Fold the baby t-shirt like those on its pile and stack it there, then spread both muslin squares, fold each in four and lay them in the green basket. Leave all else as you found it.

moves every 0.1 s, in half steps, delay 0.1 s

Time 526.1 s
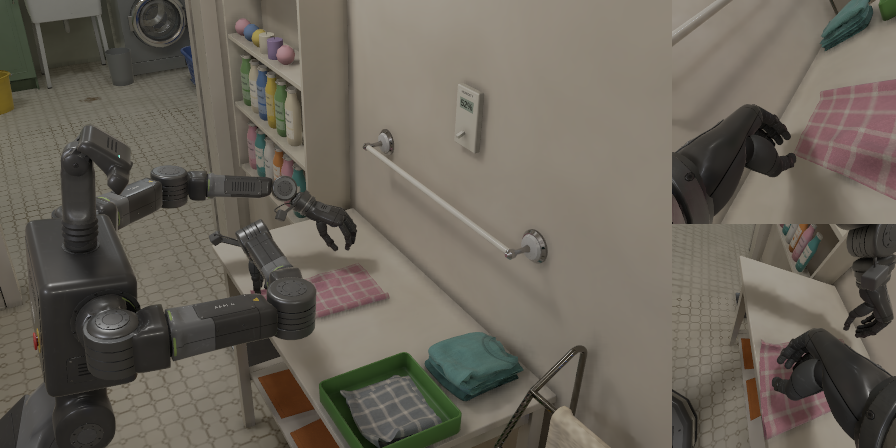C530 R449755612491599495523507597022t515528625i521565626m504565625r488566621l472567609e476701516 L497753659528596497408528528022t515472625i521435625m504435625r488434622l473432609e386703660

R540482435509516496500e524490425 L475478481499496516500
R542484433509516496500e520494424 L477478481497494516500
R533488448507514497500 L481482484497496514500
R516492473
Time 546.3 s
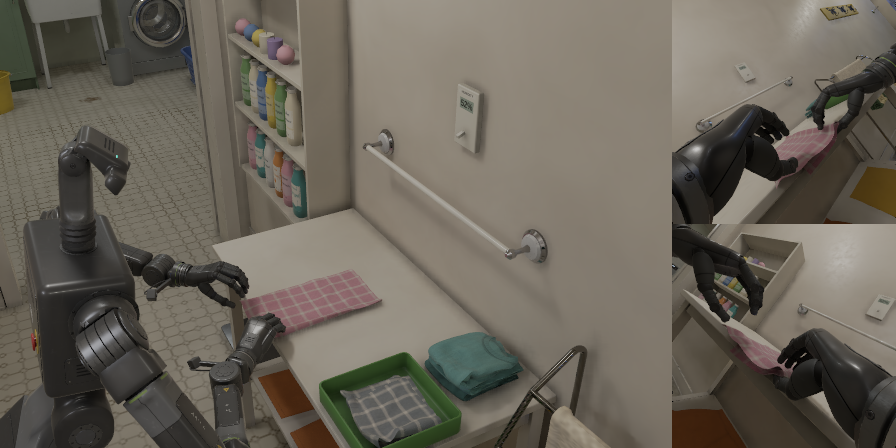C530 R451771585530562573523421557035t515521624i521571625m504571625r488569622l473570610e447754459 L432759611575562479440578517037t515479624i521428626m504426625r487426622l472424609e309731647

R464494474t500494500r500509500l500510499 L525476526502492509500t500499500i500502500m500501500
R470478477500502502500t500505500i500499500m500499500r500502500l500503499 L537476530502492509500t500496499i500503499m500503499r500503500l500503500
R487460485492506507500i500498500m500498500 L546478534502492509500t500501500i500500501m500502500
R500448492485510511500t500505500m500498500r500497500l500497500 L552482537502494509500t500499500i500501500m500501500r500503500l501503500
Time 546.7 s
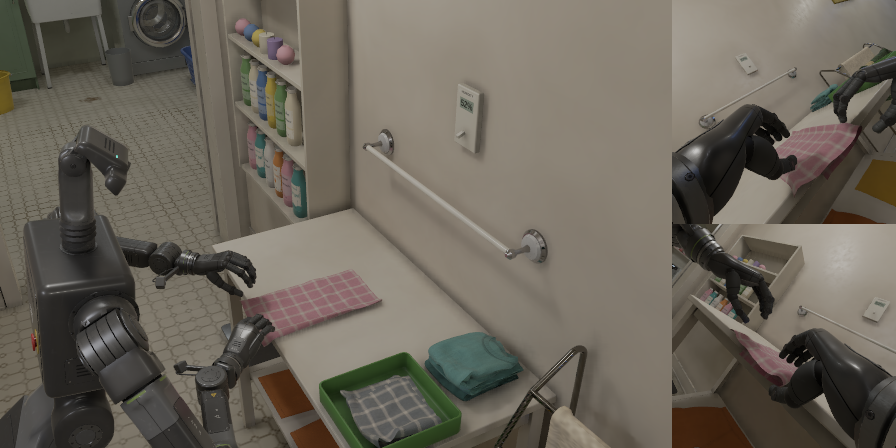C530 R446769581530562572524422558044t515516624i521575625m504576625r488576622l473578609e445755456 L437755617573567483435575515030t515475624i521431625m504428625r487429622l472427609e311734645

R504450499481510514500t500503500l500497500 L554488536502494511500t500493499i500504499m500501500
R506460501481512514500t500510499i500496499m500498499r500495500l500495500e543480540 L558492535502494511500t500498500i500503499m500504500r500503500l500503500
R509472506479514514500t500503500i500496500m500495500 L563494529505498515500t500498500i500502500m500501500e572520517
R510480510476514517500t500502500i500496500r500495500l500495500 L572494529508506522500t500493498i500505499m500503499r500503500l500504500e589496535
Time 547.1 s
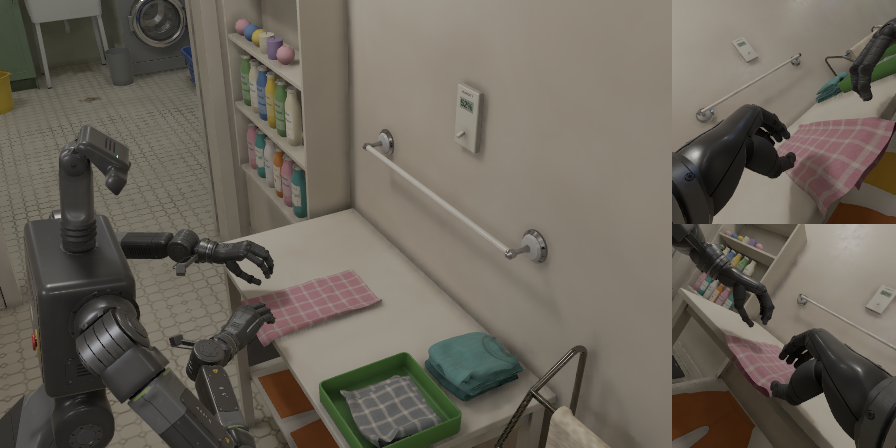C530 R447760580529574561536433564034t515524624i521572625m504573625r488571622l472573609e453751460 L449754624568572487429569513024t515471623i521434625m504431625r488432622l472430609e321740647

R513486517476514519500t500501501i500497501m500496501 L582496529507510526500t500499501i500502501m500504500l500503500
R518488522476514517500i500496500m500495500r500496500l500495500 L588496530507510526500t500498500i500501500m500501500r500504500l500504500
R521490525476516517500t500503500i500496500m500495500r500497500 L590498527507510524500t501490498i500505499m500503500
R523490527474516517500t500504500i500495500m500495500r500495500l500495500 L591496525507510524500t500499500i500503500m500503500r500504500l500503500
